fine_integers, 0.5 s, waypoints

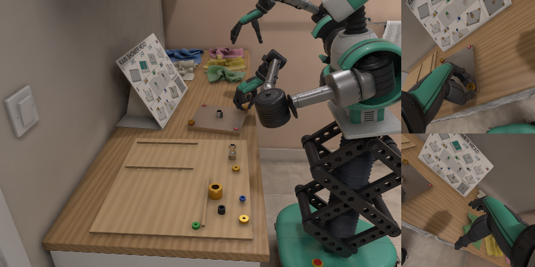R 399 -328 239, 0 0 -100, 100 0 0, 96, tips 15 -12 123, 21 106 124, 4 106 125, -13 107 122, -28 104 102. L 403 -90 36, 0 -1 -100, -99 -12 0, 16, tips 16 -32 123, 23 -64 125, 6 -62 123, -10 -40 63, -21 -39 57. Base. Camera 446 1185 625, 10 -87 -49, -100 -10 -3
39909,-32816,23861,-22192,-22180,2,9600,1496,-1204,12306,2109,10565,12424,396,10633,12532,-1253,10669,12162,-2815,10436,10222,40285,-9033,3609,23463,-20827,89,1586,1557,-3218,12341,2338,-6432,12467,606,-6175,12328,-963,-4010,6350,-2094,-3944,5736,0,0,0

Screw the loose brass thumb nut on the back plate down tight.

39964,-32774,23871,-22207,-22209,2,9600,1492,-1200,12307,2112,10562,12425,393,10631,12533,-1256,10666,12164,-2816,10434,10224,40449,-8942,3574,18827,-25099,23,86,1645,-5132,11650,2183,-5513,12157,550,-5556,12141,-966,-4014,5884,-2088,-4045,5325,-3,8,3
